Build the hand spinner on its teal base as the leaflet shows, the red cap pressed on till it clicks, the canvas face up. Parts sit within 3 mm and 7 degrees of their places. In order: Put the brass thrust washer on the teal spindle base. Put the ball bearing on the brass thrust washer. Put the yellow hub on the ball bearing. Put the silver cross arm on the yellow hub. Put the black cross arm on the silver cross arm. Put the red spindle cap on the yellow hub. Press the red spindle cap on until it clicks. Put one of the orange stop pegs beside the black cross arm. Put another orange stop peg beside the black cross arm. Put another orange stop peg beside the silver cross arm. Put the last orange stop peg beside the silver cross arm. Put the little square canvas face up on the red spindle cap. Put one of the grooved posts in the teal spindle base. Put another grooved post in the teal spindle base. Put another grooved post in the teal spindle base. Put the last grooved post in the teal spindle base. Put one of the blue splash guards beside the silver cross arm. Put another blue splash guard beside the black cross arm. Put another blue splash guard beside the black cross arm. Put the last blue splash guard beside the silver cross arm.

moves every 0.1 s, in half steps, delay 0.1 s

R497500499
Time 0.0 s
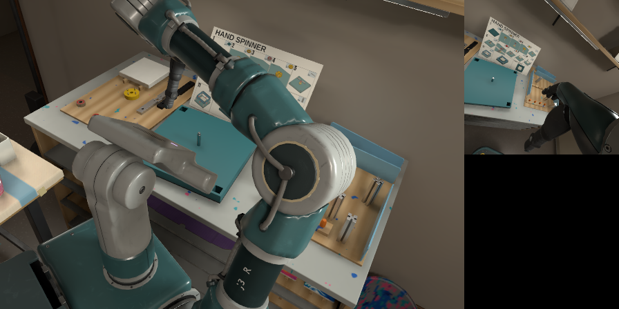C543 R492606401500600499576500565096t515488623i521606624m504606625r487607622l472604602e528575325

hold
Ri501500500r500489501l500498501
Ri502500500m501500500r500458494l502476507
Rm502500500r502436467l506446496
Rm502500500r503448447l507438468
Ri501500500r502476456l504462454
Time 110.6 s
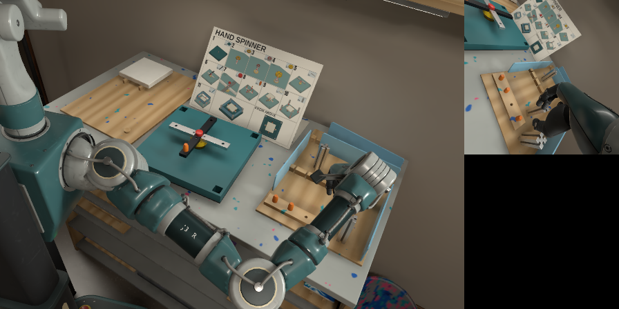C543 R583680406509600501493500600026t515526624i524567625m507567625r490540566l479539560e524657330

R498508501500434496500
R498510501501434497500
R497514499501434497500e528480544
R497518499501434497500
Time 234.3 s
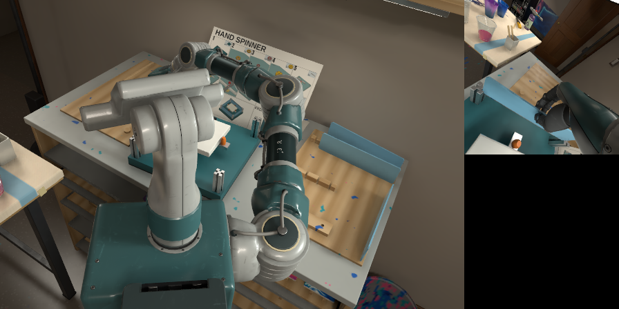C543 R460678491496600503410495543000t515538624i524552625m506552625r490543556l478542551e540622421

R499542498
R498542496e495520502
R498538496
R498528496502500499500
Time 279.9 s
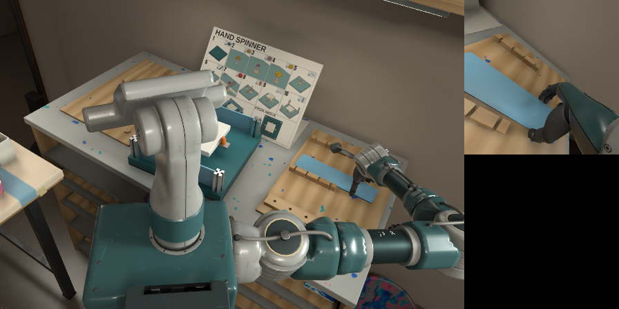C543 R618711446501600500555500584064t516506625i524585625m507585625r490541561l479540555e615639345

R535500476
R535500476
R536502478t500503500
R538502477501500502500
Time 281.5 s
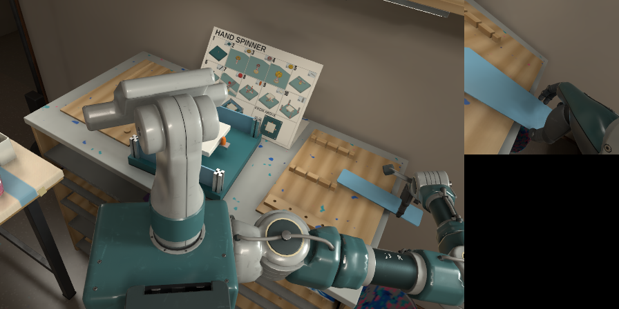C543 R649711428500600500555500584061t515507624i524585625m506583625r490541563l478539557e615643329

R499498498i500501500m500503500
Rr500500501
Rl501500501
hold
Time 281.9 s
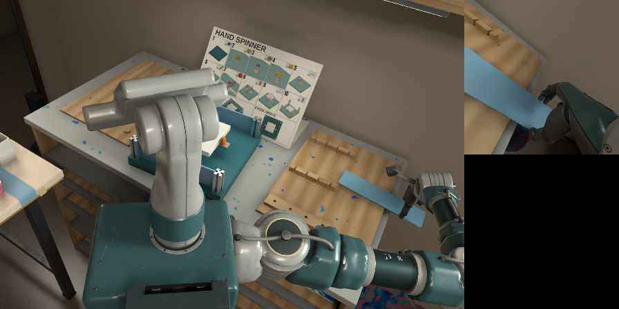C543 R650711427500600500555500584061t515508624i524585625m506584625r490541563l478539557e615644328

Rt500499500m500501500r499500502l500500502
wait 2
Rr500499501
R497500499
hold
R497498499
Rt500499500i500501500m500501500
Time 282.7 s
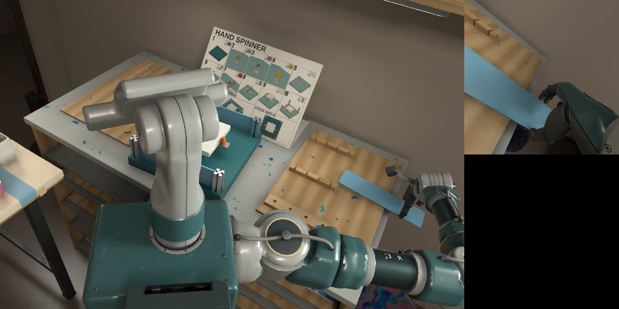C543 R650711427500600500555500584063t515508624i524585625m506586625r490540566l478539559e615643328

Rt500492500i500507500m500507500
Rt500489500i500509500m500508500
Rt500491500m500507500
Rt500497500
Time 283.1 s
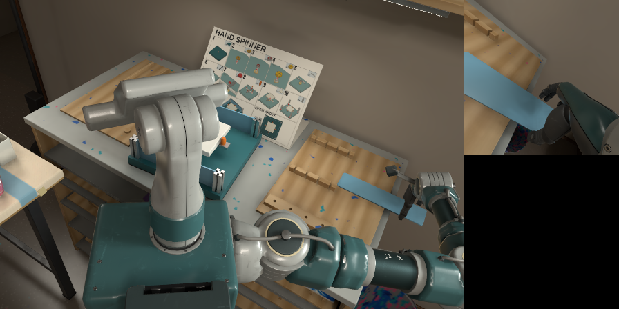C543 R650711427500600500555500584078t515499624i524593626m506592625r490540566l478539559e615643328

Rt500501500
hold
R494498501
R486498504
R480498509500498500500
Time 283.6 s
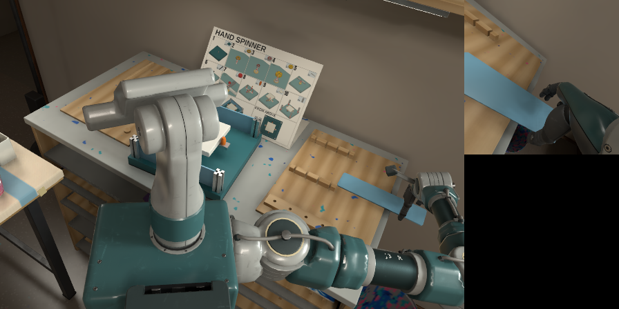C543 R650711428500600500555500584080t515499624i524594626m506594625r490540566l478539559e615643329

R476498510
R476500510
R480502509
R482504508
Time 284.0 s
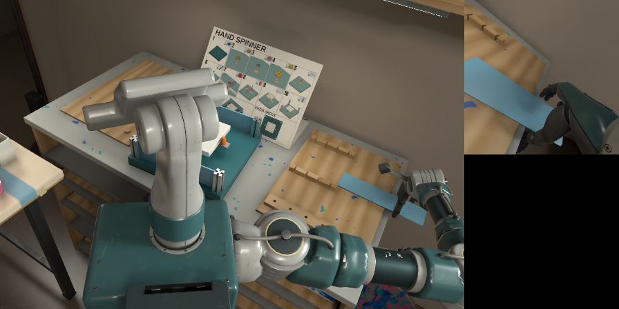C543 R645711430500600500554500584080t515499624i524594626m506594625r490540566l478539559e615643330

R485504506
R488502503
R494500501
hold
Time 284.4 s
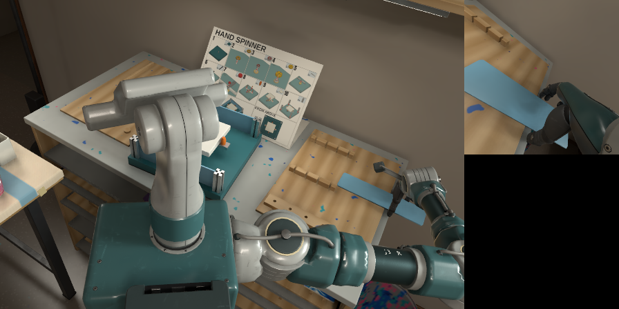C543 R643712431500600500554500584080t515499624i524594626m506594625r490540566l478539559e615642331

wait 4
R498498496
hold
hold
R497498499
hold
Rt500504500i500497500m500496500
Rt500505500i500496500m500495500
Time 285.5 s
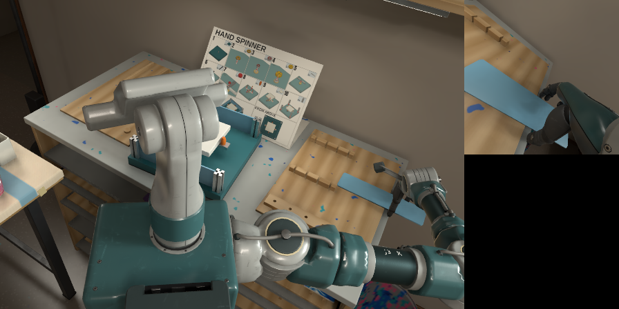C543 R643712431499600500554500584080t515499624i524594626m506594625r490540566l478539559e615642331

Rt500505500i500496500m500495500
Rt500505500i500496500m500495500
Rt500505500i500495500m500495500
Rt500505500m500495500
Rt500499500i500495500m500501500
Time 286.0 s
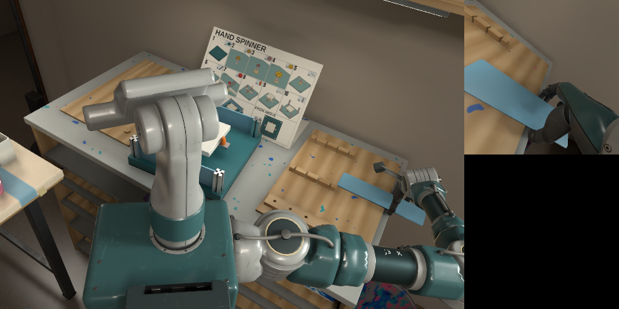C543 R643712431499600500554500584068t515505624i524588625m506588625r490540566l478539559e615642331

Rt500506500i500498500m500497500
Rt501515500i499495500m500494499r500500497l501500498
Rt501524499i499492500m500490499
R497494499i499491500r500500497l501501497
R497486499t501522498i499489500m500489498r500500497
R497478499t501521498r500500497l501500498
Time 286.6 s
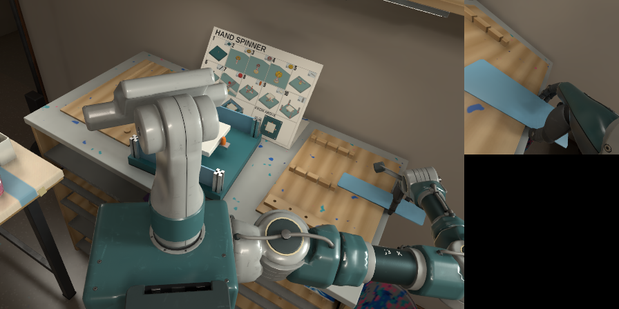C543 R643712431499600500554500584065t515507625i524587625m506587625r490540564l479539558e615642331

R496472500r500500497l500500498
R493470503
R484472514r500501497l500500498
R476476524
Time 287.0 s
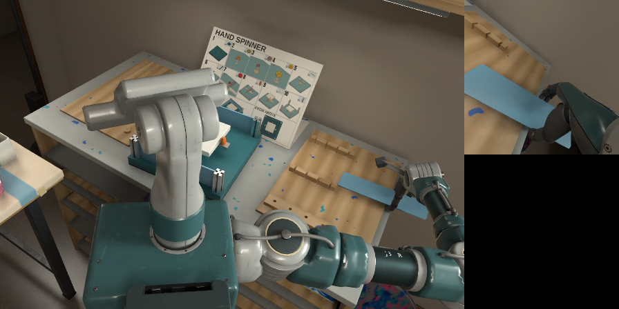C543 R643707432499600500554500584065t515507625i523586626m506587625r490540560l479540555e615642330

R470480531r500501497l500501498
R466484532
R466484532
R466484532r500501499l500501499
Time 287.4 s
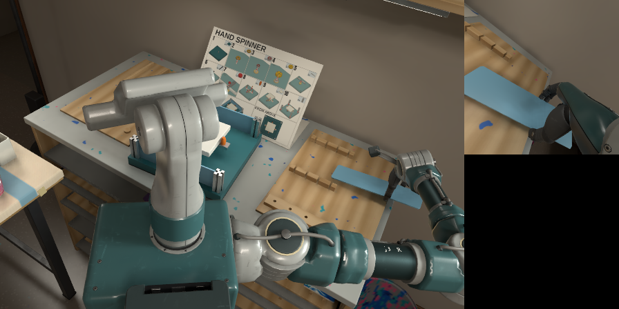C543 R637703438500600500554500584065t515507625i523586626m506587625r490541557l478541552e616641335

R466484532
R468484532
R472486525r500502499
R478490519
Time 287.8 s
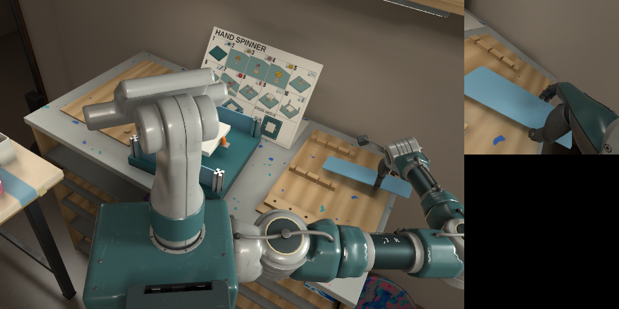C543 R632701444500600500554500584065t515507625i523586626m506587625r490542556l478542551e616639341

hold
R496496502
hold
hold
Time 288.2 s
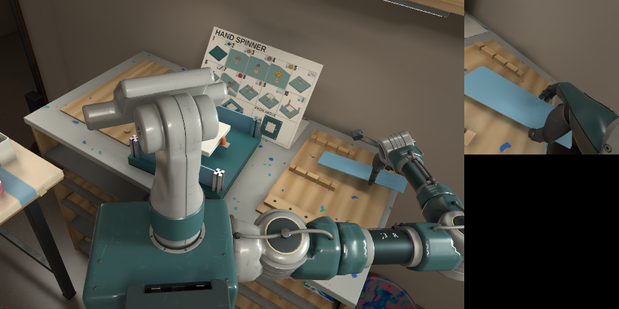C543 R628699448500600500554500584065t515507625i523586626m506587625r490543556l478542551e615638344

R497490497
R497482497500498500500
R496478500500494500500
R493476503502490499500
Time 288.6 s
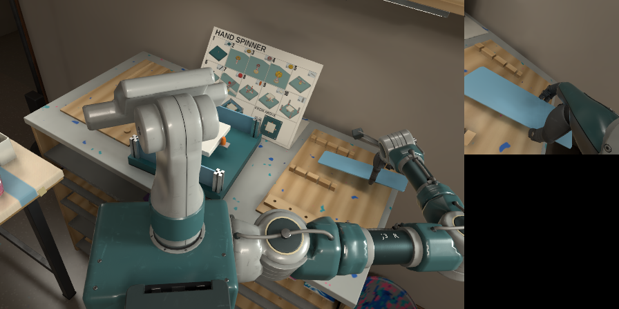C543 R628698448500600500554500584065t515507625i523586626m506587625r490543556l478542551e615638344

R490480507503486501500
R487484510501480502500
R485488515501472502500
R482490519501468502500
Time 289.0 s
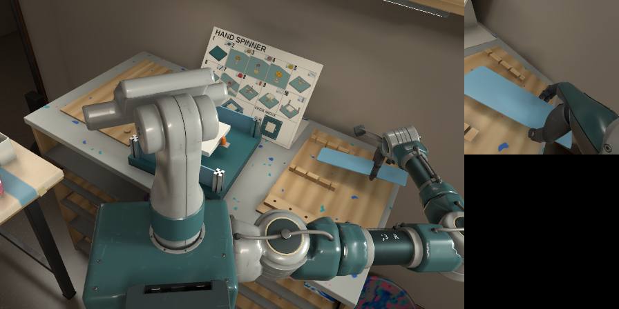C543 R627694449499600500545500590065t515507625i523586626m506587625r490543556l478542551e615638344

R482494519502466504500
R480494520502464504500
R480496520502462504500
R478496520501462502500t500522498i500490499m499490499
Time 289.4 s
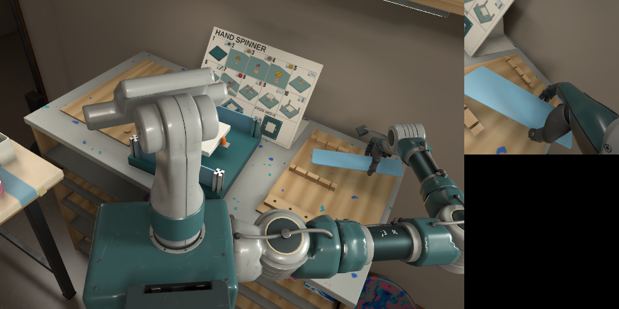C543 R623693454497600500521500598065t515507625i523586626m506587625r490543556l478542551e615637347

R480498520501464502500
R478498520502464504500
R480498520500462504500
R480498520499462503500
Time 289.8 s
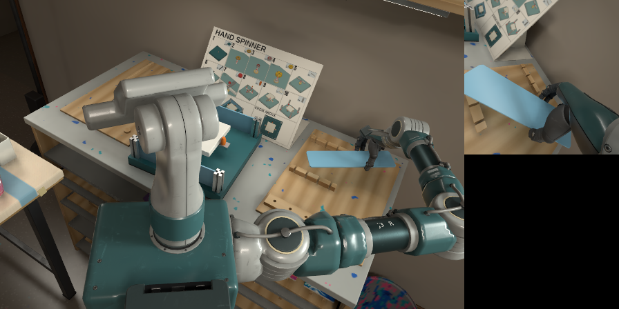C543 R619693459495600500494500600065t514507625i524586625m506587625r490543556l478542551e614635354

R478500520499464503500e483486551
R478502520499464503500e481486556
R481500521501462502500e479488562
R480500520499462503500
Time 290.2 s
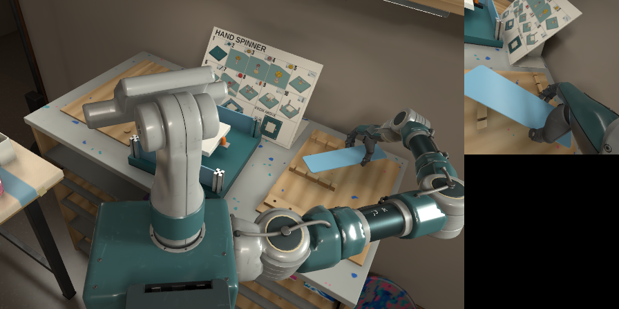C543 R615694464493600497468501595065t514507625i524586625m506587625r490543556l478542551e611633364

R478502520499464503500
R478504520499464503500
R478504520498462501500
R478504520498462501500
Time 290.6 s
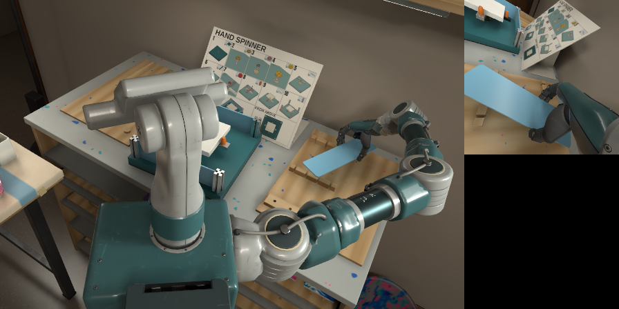C543 R612695469492600494443500582065t514507625i524586625m506587625r490543556l478542551e606632377

R478506519496464502500
R479506518496466502500
R481506513498474501500
R485504500498486501500
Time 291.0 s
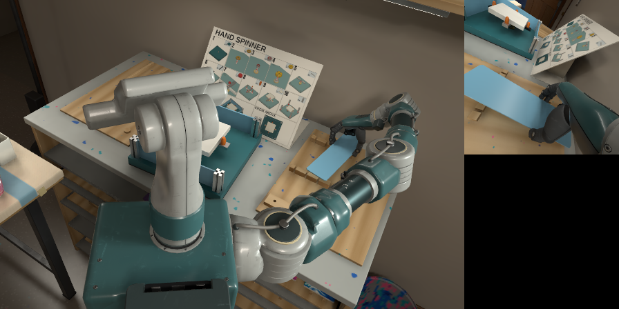C543 R608696474493599490424501565065t514507625i524586625m506587625r490543556l478542551e594637394

R492500491
R497496488500500500500
hold
hold
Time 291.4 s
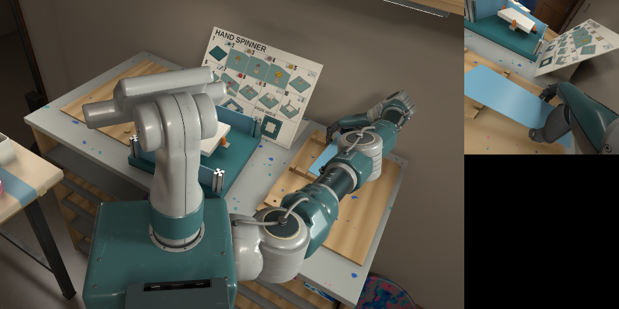C543 R607697475493599490420500560065t514507625i524586625m506587625r490543556l478542551e585641402

hold
hold
R489498485499498498500
R478498475t502521498
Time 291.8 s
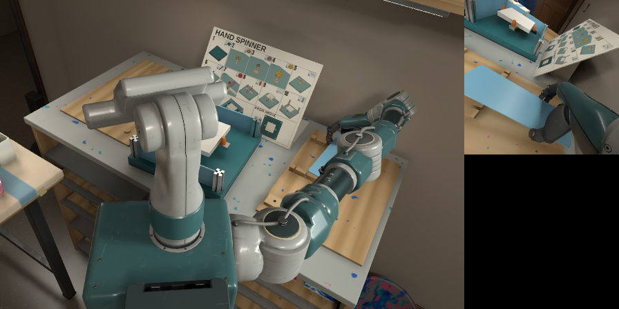C543 R607697475493599490420500560065t514507625i524586625m506587625r490543556l478542551e585641402

R468498457502496499500e582480409
R460498450504494498500
R455498448504494498500
R453498448502492499500
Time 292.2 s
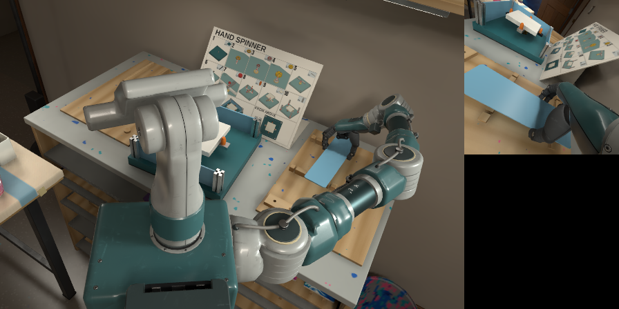C543 R602698468495599490418501557065t515507625i524586625m506587625r490543556l478542551e601636385

R455500448502492499500
R455500448502492499500
R457502447503494501500
R457502447503494501500
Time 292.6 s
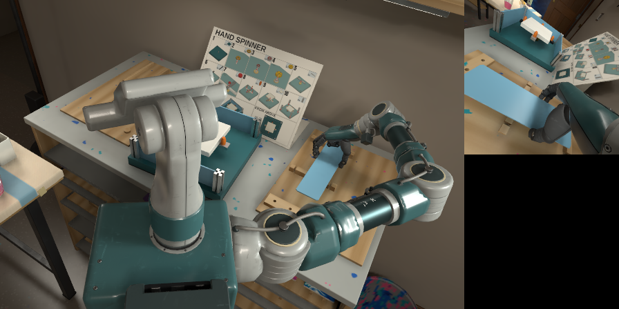C543 R593698458497600491415502553065t515507625i524586625m506587625r490543556l478542551e608635372

R457502447500492500500
R456502449500492500500
R461510456502494499500
R471520463502496499500
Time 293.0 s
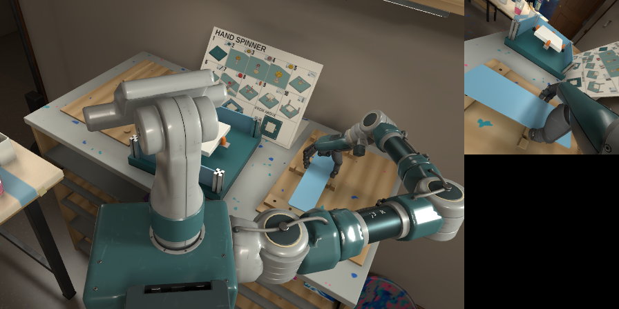C543 R584699447497600492412501548065t515507625i524586625m506587625r490543556l478542551e612636362

R481526476500496500500
R491524489
R497514497
R498504496
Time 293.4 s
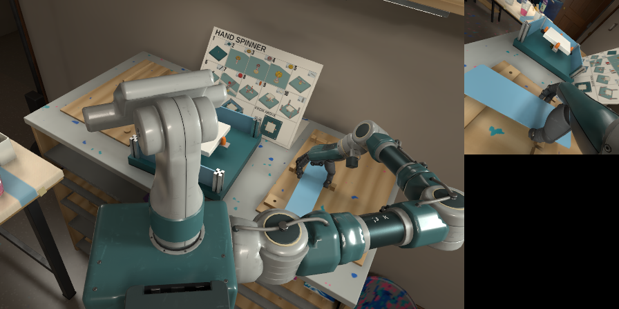C543 R580704442498600493411501546065t515507625i524586625m506587625r490543556l478542551e613637358

hold
hold
hold
R497500499
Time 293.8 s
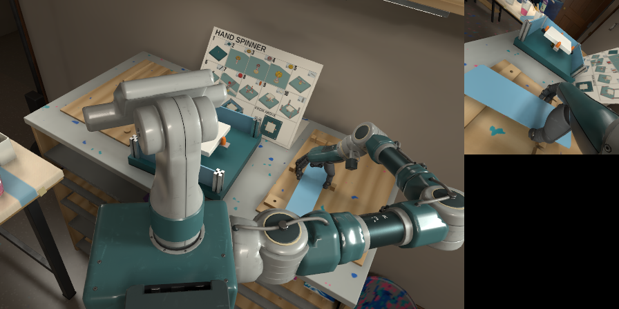C543 R580705442498600493411501546065t515507625i524586625m506587625r490543556l478542551e613637358

R499504498
R499506498
R500508500
R500508500
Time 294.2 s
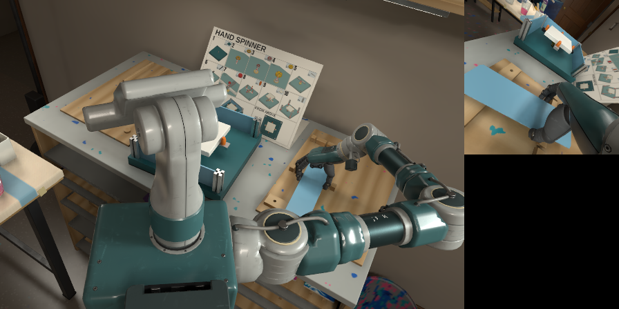C543 R580706442498600493411501546065t515507625i524586625m506587625r490543556l478542551e613637359

R499508498
R499506498
R499506498
hold
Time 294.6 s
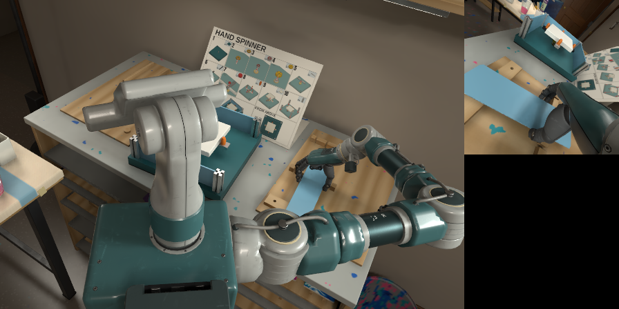C543 R581708442498600493411501546065t515507625i524586625m506587625r490543556l478542551e613637359

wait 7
Rt500513499i499494500m500494500
Rt500502500i500499500m500499500
Rt500499500i500501500m500501500
Rt500499500i500502500m500502500
Rt500498500i500502500m500502500
Rt500498500i500503500m500502500
Rt500493500i500507500m500507500r500498502l500499502
Ri500507500m500507500r500499504l501498503
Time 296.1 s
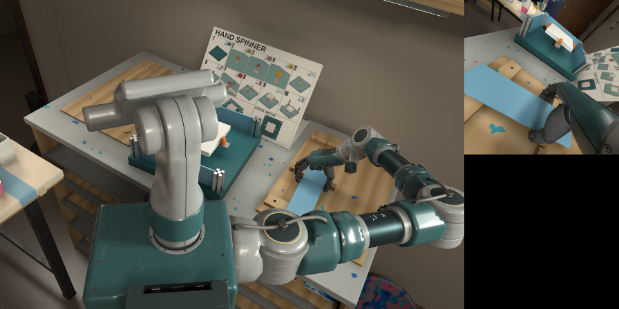C543 R581708442498600493411501546072t515503624i524590625m506590625r490543556l478542551e613637360

Rr500498507l501498506
hold
R497494497r500500504l500500503
R497484497r500500502l500500502
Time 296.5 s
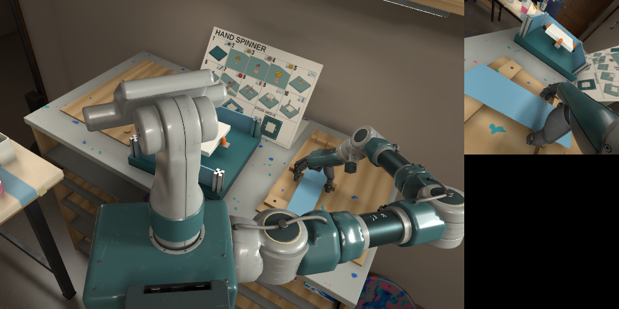C543 R581708442498600493411501546084t515497624i524596625m506596625r490541563l479539557e613637360

R497474497r500500502l500500502
R494470496500500496500
R487472495498500490500r500500502
R480480494495500483500r500499501
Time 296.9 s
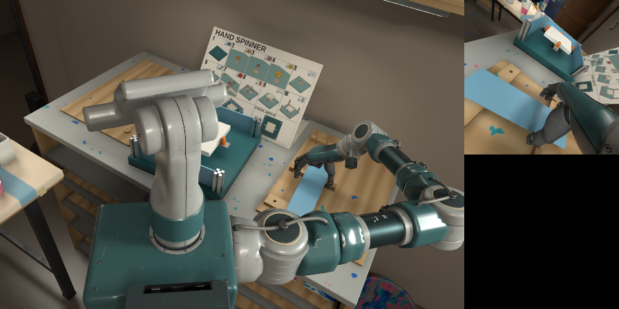C543 R580703442500600493411503546084t515497624i524596625m506596625r490541565l478539559e613637359

R473488492490498476500
R465494489489498470500
R461492491488498468500
R460492489487498466500
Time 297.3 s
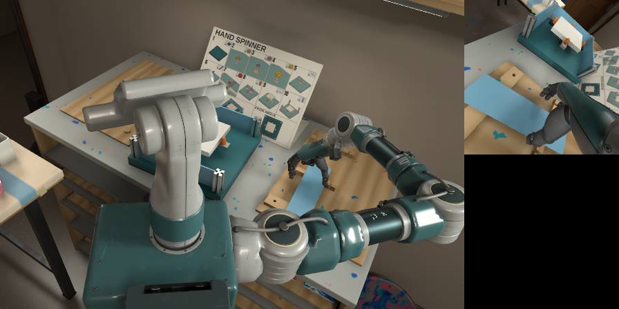C543 R575701440518597486413522544084t515497624i524596625m506596625r490540566l478539559e612636361

R462494488487498466500
R462496488489498465500
R469498489488500468500
R481504495487500471500
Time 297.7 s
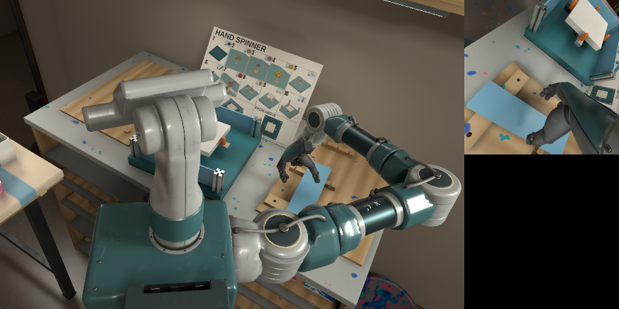C543 R568700438541588479421547540084t515497624i524596625m506596625r490540566l478539559e609634370

R490510498490500476500
R495510498493500484500
R497506499496500491500e491492515
hold
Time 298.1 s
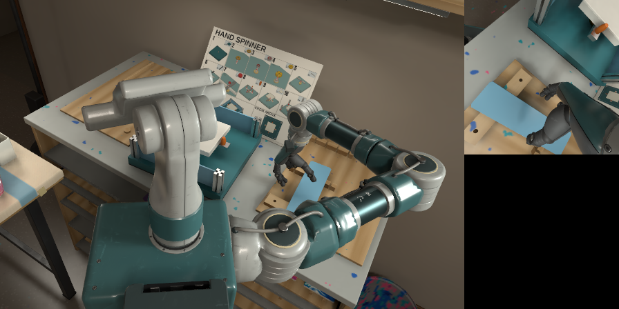C543 R567701438554580472429561537084t515497624i524596625m506596625r490540566l478539559e605634378

hold
hold
Rt500505500i500495500m500495500
Rt500510500i500489500m500490500
Rt500512500i500487500m500488500
